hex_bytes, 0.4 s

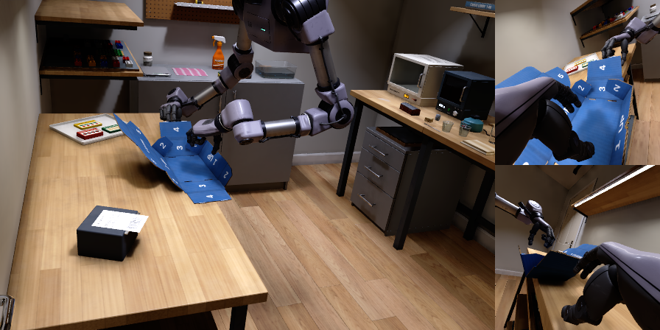R -225 608 1699, 20 68 -70, -24 -66 -71, 57, tips 15 11 124, 24 83 126, 5 83 126, -11 40 66, -27 37 59. L -88 566 1415, -9 96 28, 91 20 -37, 62, tips 15 -9 124, 24 -86 126, 5 -85 125, -11 -40 66, -27 -37 59. Base. Camera 1485, 4 40 92, 99 -11 0

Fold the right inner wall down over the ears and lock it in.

80080080080080080066F8008008008008008008008008008008008008008008009008DD7EE88F9664EF7188017E47FF7FB8127FC80081B8017FF80E7FF8027F27FF800800800
